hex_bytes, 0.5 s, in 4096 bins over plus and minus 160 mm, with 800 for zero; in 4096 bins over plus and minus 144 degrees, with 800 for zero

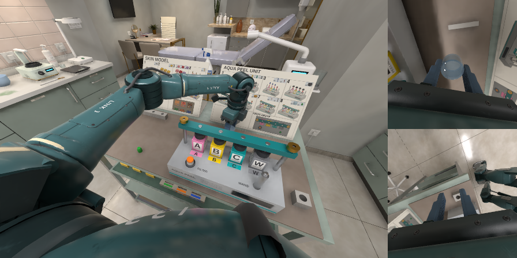R 444 251 90, 0 100 0, -52 0 -85, 31. L 158 389 414, 0 100 0, 66 0 75, 43. Base. Camera 476, 0 68 73, 100 0 0

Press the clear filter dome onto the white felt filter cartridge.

800800800800800800B7D82857621C7FF7FF8C0AE7800800800
